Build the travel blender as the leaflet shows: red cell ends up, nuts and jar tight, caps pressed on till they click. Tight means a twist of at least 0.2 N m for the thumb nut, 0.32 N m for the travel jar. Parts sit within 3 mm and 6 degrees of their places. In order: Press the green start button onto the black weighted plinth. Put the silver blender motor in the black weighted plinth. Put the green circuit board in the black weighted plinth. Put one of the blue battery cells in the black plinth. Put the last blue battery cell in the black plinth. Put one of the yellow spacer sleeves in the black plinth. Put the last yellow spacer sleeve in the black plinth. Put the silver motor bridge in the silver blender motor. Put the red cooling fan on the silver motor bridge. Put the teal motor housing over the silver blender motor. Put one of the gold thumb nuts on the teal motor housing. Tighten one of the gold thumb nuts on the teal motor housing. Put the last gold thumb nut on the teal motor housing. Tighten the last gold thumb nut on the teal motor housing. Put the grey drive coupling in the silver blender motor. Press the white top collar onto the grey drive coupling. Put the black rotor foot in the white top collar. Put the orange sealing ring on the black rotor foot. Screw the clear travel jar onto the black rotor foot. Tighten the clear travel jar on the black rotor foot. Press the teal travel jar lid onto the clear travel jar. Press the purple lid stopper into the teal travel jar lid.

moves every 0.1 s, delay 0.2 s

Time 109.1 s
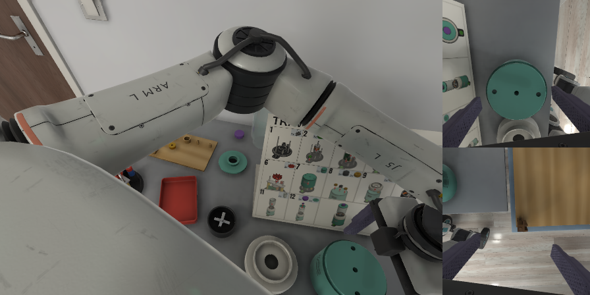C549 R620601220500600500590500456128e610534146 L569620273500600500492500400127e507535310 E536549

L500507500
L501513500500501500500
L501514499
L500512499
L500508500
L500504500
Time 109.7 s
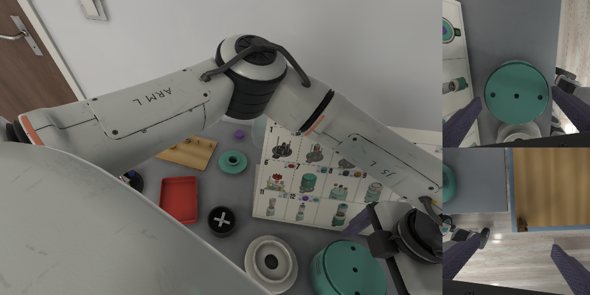C549 R620601220500600500590500456128e610534146 L570625273500600500491500400127e508537310 E536549

hold
hold
L500500500500500500460
L500500500500500500460
L500500500500500500460
L500500500500500500460
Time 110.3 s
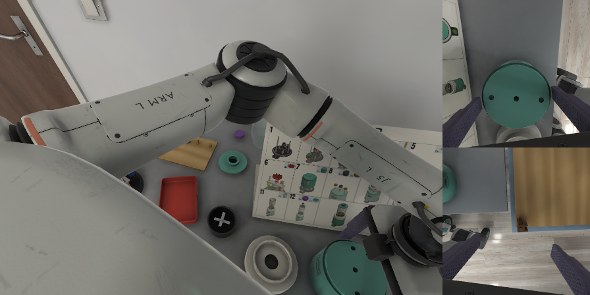C549 R620601220500600500590500456128e610534146 L570627273500600500491500400127e508539310 E536549

L500500500500500500490
L500500500500500500490
L500500500500500500490
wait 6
L500491500
L499481500
L494469502500498500500
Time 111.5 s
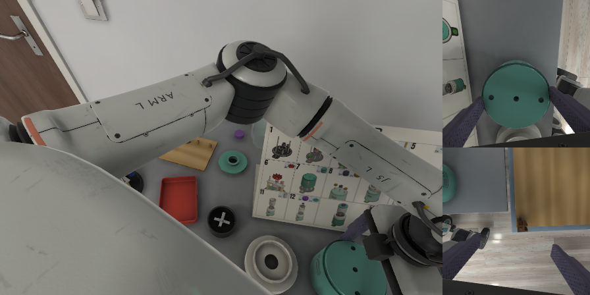C549 R620601220500600500590500456128e610534146 L570627273500600500491500400117e508539310 E536549

L486460506500496500500
L473458512500493500500
L461461517500490500500e466471527
L454466519499488500500e459473528
L450472521499488501500
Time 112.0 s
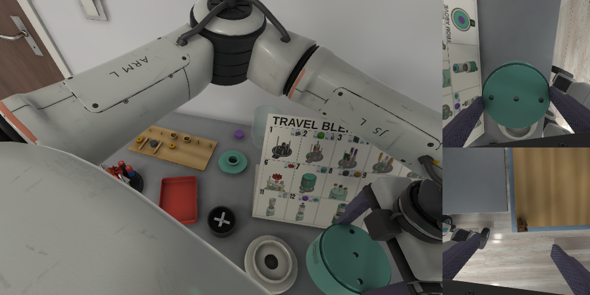C549 R620601220500600500590500456128e610534146 L561607276501600500499500400117e501528316 E536549

L447482522500487502500
L444491523500486502500
L443495524500485501500
L443497524500485501500
L443498523500486501500
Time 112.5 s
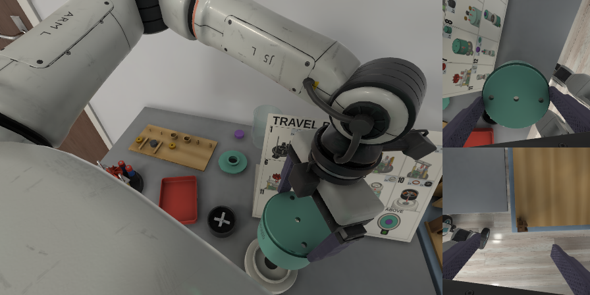C549 R620601220500600500590500456128e610534146 L532596288501600500524500403117e474518331 E536549

L443498524500486501500e433500503
L442498524500485502500e430503497
L442498523500485502500e426509491
L443498523500485501500e426513482
L443498524500485501500
